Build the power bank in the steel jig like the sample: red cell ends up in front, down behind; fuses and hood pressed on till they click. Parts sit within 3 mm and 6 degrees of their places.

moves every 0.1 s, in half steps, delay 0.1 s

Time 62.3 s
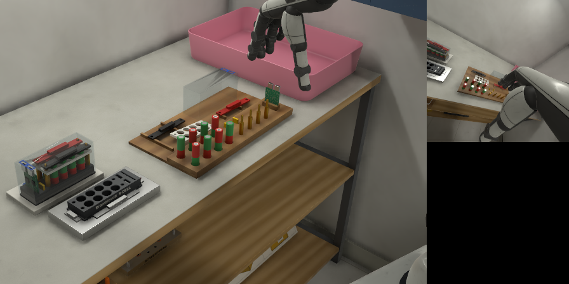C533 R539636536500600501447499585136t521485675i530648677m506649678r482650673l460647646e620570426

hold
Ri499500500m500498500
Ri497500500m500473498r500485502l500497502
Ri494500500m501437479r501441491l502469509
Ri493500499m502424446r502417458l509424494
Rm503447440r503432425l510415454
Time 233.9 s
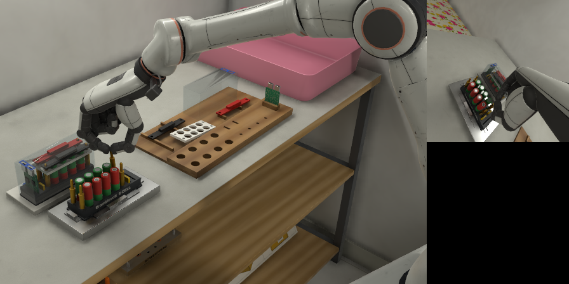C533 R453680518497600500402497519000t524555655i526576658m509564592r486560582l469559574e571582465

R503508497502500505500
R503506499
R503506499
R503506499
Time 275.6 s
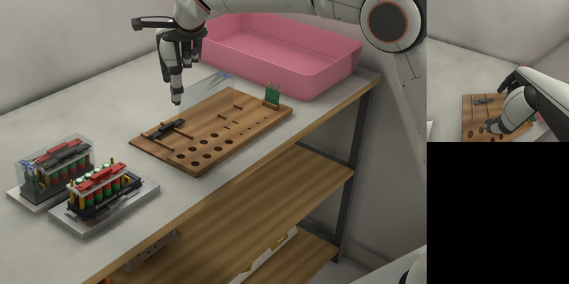C533 R485664571500600501470499595053t521515677i521617678m509561605r486557594l470555585e576583472

R548508588504464502500
R547510585503466503500t500505500i500495500m500500499r500500498l500501498
R547512585501466503500t500499500i501500500m500500501r499500500l500501500
R547518585501464503500t500504500i500497500m499500500r500500499l500500499
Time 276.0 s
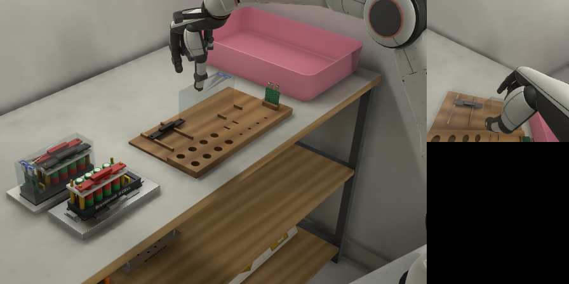C533 R495666589499600502445498583049t521517677i521613678m509561604r486557593l470556584e579587483

R544524582501466503500t500501500i500502500m500500501r500500501l500500501
R538528570501472503500t500501500
R531532553501478503500
R517530530501486503500
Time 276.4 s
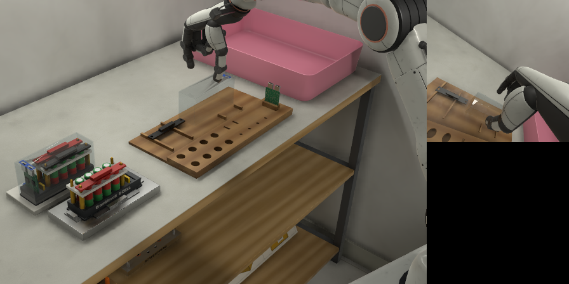C533 R503672605499600501427498568048t521518677i521614678m509561605r486557594l469556584e580596496

R508524510
R502512501
hold
hold
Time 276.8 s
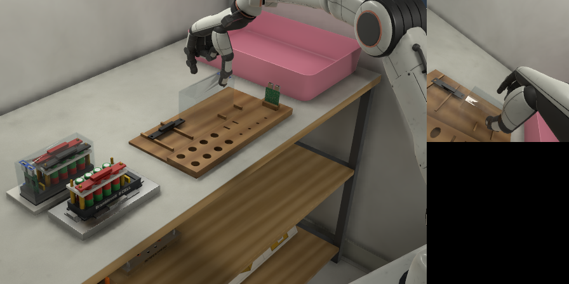C533 R505676608498600502424498565049t521518677i521615678m509561605r486557594l469556584e580598498

hold
R503498499
R503500499
R503510499
R501520498
R501526498
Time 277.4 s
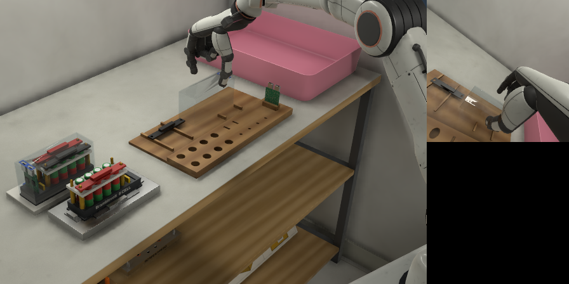C533 R505678608498600502424497565049t521518677i521615678m509561605r486557594l469556584e580598499

R501528498t500503500i500497500
R501524498t500505500i500495500
R501516498t500503500i500498500
R500508500t501509499i501492499m500500497r500500497l501500498
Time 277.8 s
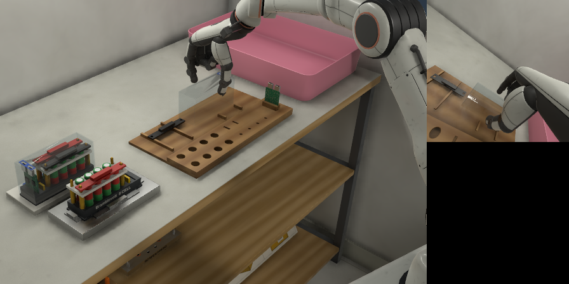C533 R505684608498600502424498565044t521521677i521611678m509561605r486557594l469556584e580599499

R501506498t500501500i500497500m500501500r500500499l501500500
Rt500507499i500491499m500500498r500500498l501500499
Rt499497500i499503500m500500502r500500501l500500501
Ri500504500
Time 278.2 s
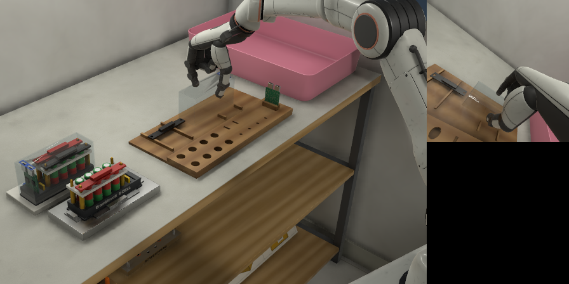C533 R504685608498600502424497565035t522527676i522604678m509562604r486557592l470556583e580600499

Rt500504500i500501500
Rt500505500i500501500
Rt500505500
Rt500502500i500498500
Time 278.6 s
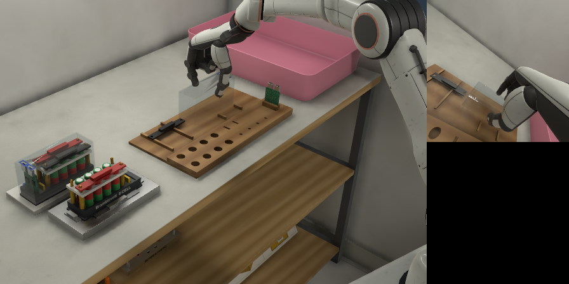C533 R504685608498600502424497565035t521529676i521608678m509562606r486557593l470556584e580600499

Rt501508499i501490499m500500497r500500498l501500498
Rt501515498i501483498m500499495r500500496l501500496
Rt502517497i502482497r500500496
Rt501519496i502482497m500500495r500500496l501501496
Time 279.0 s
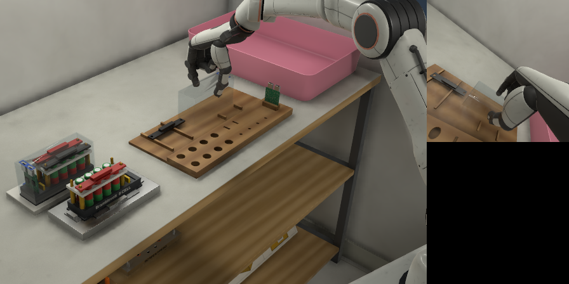C533 R504685608498600502424497565030t521531676i521604678m509561602r486557590l470556581e580600499

Ri502482497m500500495r500500496l501501497
Rm500500496r500501496l501501497
Rm500500496r500501496l500501497
Rm500500496r499501496l500501497
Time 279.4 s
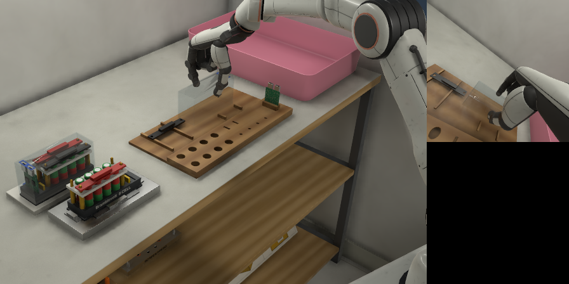C533 R504685608498600502424497565030t521532676i521604678m509561596r486557586l470557577e580600499

Rm500500496r499501496l500501497
Rm500501496r499501497l500501497
hold
Rm500502498r500502498l500501499
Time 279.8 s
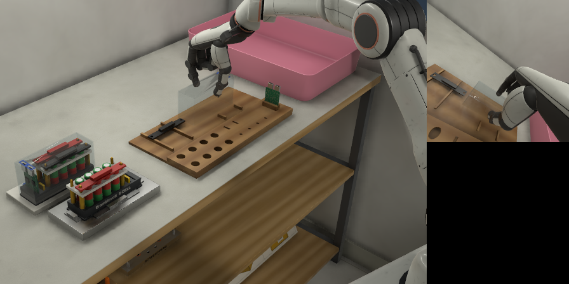C533 R505685608498600502424497565030t521532676i521604678m509562591r486558581l469559573e580600499

R501498498
hold
Rm500501499r499502499
hold
R501496498
R501486498
R502474501
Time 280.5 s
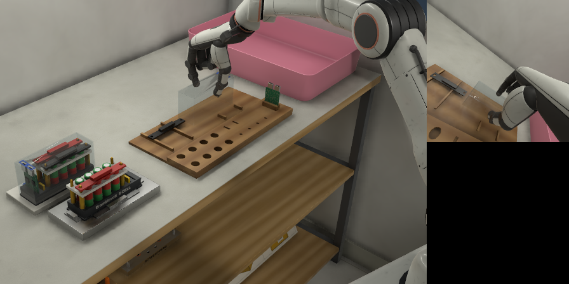C533 R504685608498600502424498565031t521532676i521604678m509564589r485561579l469560572e580599499

R506464507
R512466517
R523484532
R529506542
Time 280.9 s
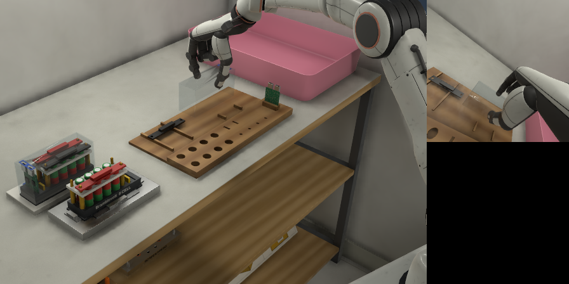C533 R506678611498600502424497565031t521532676i521604678m509564589r485561579l469560572e581601501

R523518532
R509518513
R501510503500500500500
hold
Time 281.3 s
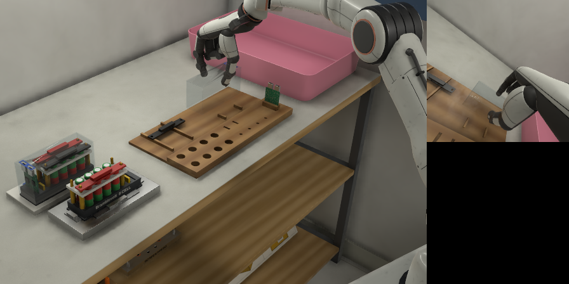C533 R510682617498600501424498565031t521532676i521604678m509564589r485561579l469560572e581605505

hold
hold
R502500496
R502504496502498501500
R501506498
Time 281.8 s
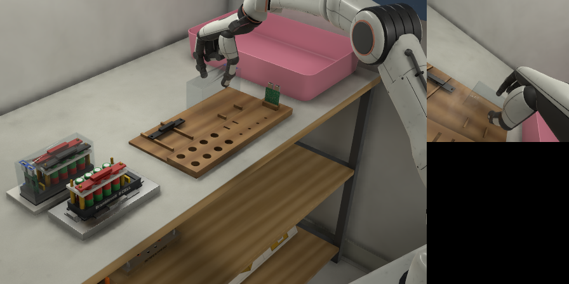C533 R510683617498600501424498565031t521532676i521604678m509564589r485561579l469560572e581605505

R503506499
R503506499
R501504498
R501502498
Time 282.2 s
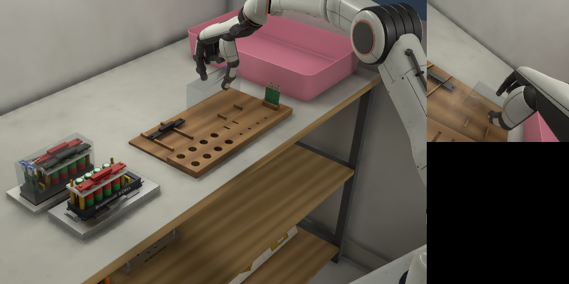C533 R510685617498600502424497564031t521532676i521604678m509564589r485561579l469560572e581605505

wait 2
Rt500509499i501490499
Rt499500500i500499500
Rt500499500i500501500
Rt500499500i500502500
Rt500499500i500502500
Rt500498500i500503500
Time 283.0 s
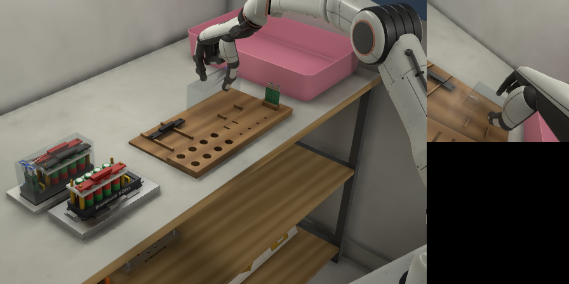C533 R510685617498600502424497564035t521530676i521607678m509564589r485561579l469560572e581605505

Rt500492500i500505500m500498506r500497504l501497503
Ri500504500m500497510r501496505l500498504
Rt501495500i500502500m500497511r500498508l501497508
Rm500500509r500499506l500499505
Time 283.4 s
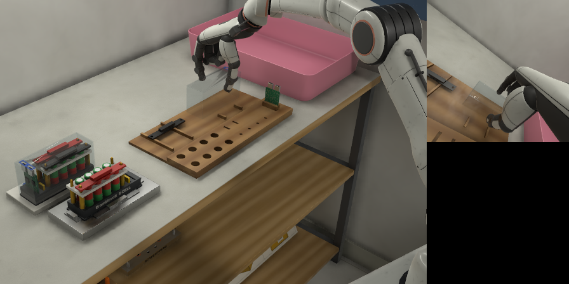C533 R510685617498600502424497564043t521522676i521611678m509561598r486558585l469557577e581605505

R501492498m500501506l501500503
R501484498r500500503l501500502
R501470498m500500502r500500503l501500502
R501458498r500500503l500500502
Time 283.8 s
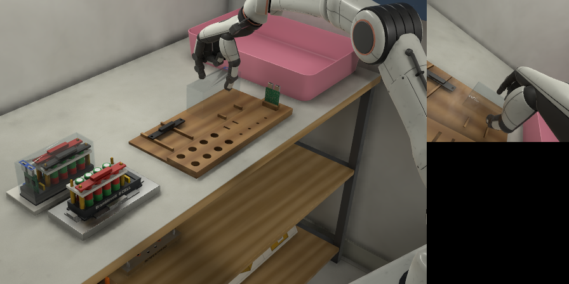C533 R510682617498600502424497564043t522522676i521611678m509562605r486557591l470556582e581604504

R503454499r500500503l500500502
R503466499
R501482498l501499501
R501492498l501499501
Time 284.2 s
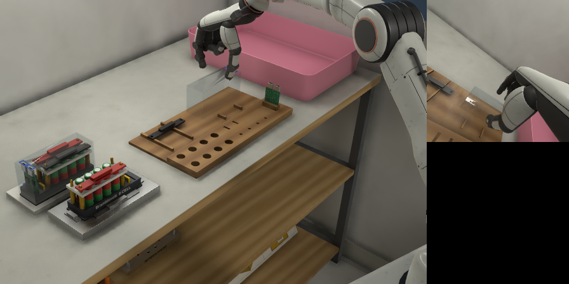C533 R510675617498600502424497564043t522522676i521611678m509561605r486557593l469556584e582603504

hold
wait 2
Rt500499500i500502500
Rt500491502i500511502
Rt500478502i500524501
